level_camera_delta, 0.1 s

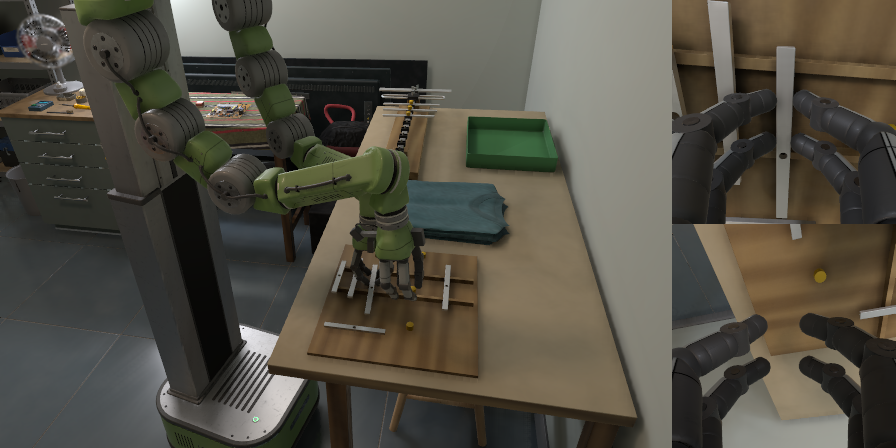R 108 663 786, 18 98 -8, 39 0 92, 22, tips 18 -19 146, 18 19 147, -18 19 147, -18 -19 146. L 55 792 989, 0 100 0, 99 0 -17, 11, tips 18 14 147, 18 -13 147, -18 -13 147, -18 13 146. Base. Camera 827, -2 54 84, 100 4 0

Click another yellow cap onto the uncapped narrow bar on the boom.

R487500474500500500501t500500500i500500500m500500500r500500500 L497475483500500500508t500504500i500496500m500496500r500504500 B500500500
